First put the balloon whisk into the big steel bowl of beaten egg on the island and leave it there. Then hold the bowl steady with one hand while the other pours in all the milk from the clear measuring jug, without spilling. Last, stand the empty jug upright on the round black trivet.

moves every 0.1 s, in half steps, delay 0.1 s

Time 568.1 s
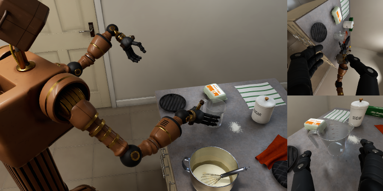C539 R580765520566550556565500424126t500424645i523574647m500574647r477574647e479736429 L489714606573556460549417473064t500542645i523460646m500460646r477460647e390716575

hold
hold
hold
hold
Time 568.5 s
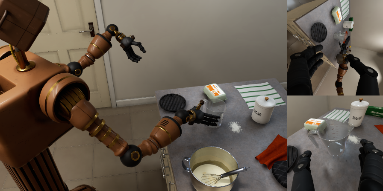C539 R580765520566550556565500424126t500424645i523574647m500574647r477574647e479736429 L489714606573556460549417473064t500542645i523460647m500460646r477460647e390716575

hold
hold
R504504503502498500500
R509512505502496498500
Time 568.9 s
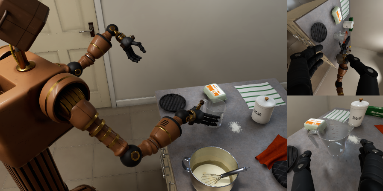C539 R581765520566550557565500424126t500424645i523574647m500574647r477574647e479736429 L489714606573556460549417473064t500542645i523460647m500460646r477460647e390716575

R517520511
R522528517502496498500
R529534522503496496500
R534538527503496496500
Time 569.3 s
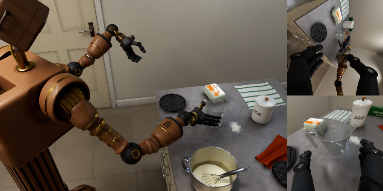C539 R585771523564548559568500427126t500424645i523574647m500574647r477574647e480738438 L489714606573556460549417473064t500542645i523460647m500460646r477460647e390716574

R536534531
R534530531
R530524527
R527520524
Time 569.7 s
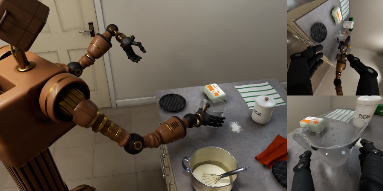C539 R593778530564547561569500428126t500424645i523574647m500574647r477574647e483737453 L489714606573556460549417473064t500542645i523460646m500460646r477460647e390716574

R519516519
R514510514
R509506509
R505502505
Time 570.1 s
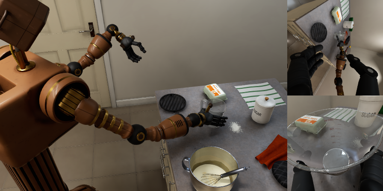C539 R597781534564547561569500428126t500424645i523574646m500574647r477574647e485734461 L489714606573556460549417473064t500542645i523460647m500460646r477460647e390716574

hold
R500500500
hold
hold
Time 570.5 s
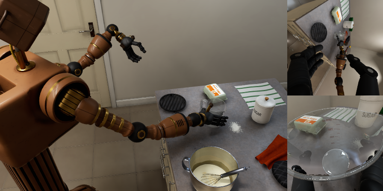C539 R597782535564547561569500427126t500424645i523574646m500574647r477574647e485734462 L489714606573556460549417473064t500542645i523460647m500460646r477460647e390716575

Rt500501500i500499500m500499500r500499500
Rt500505500i500494500m500495500r500495500
Rt500505500r500495500
Rt500505500i500499500m500495500r500496500
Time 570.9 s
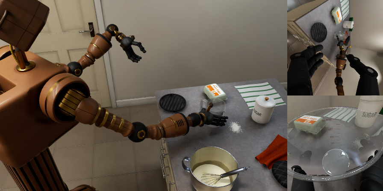C539 R597782535564547561569500427125t500427645i523571647m500571647r477571647e485734462 L489714606573556460549417473064t500542645i523460646m500460646r477460647e390716575

Rt500504500i500503500m500496500r500496500
R500498500t500503500i500503500m500495500r500496500
Rt500503500m500496500
Rt500503499m500496499r500497499
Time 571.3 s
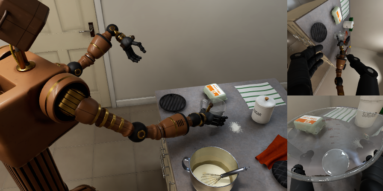C539 R597782535564547561569500427114t500432645i523572646m500564647r477566647e486734462 L489714606573556460549417473064t500542645i523460647m500460646r477460647e390716575

Rm500496499r500497499
Rt500503500m500499500r500496500
Rt500498500m500501500r500495500
Rr500495500
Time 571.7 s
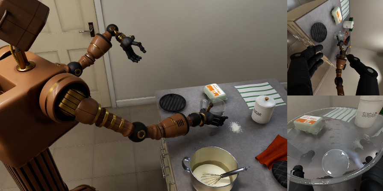C539 R597782535564547561569500427111t500434645i523572646m500563646r477562647e486734462 L489714606573556460549417473064t500542645i523460646m500460646r477460647e390716574

Rr500495500
Rr500495500
Rt500509502i500495502m500495501r500497501
Rt500522503i500489503m500488502r500491501
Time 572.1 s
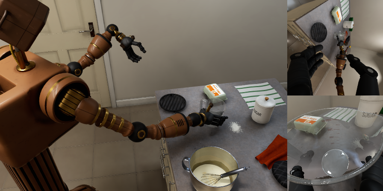C539 R597782535564547561569500427113t500432645i523572646m500563646r477557646e486734462 L489714606573556460549417473064t500542645i523460646m500460646r477460647e390716574

Rt500534502i500482504m500482502r500484501
Rt500534501i500483504m500482502r500481501
Rt500534501i500485503m500481502r500480501
hold
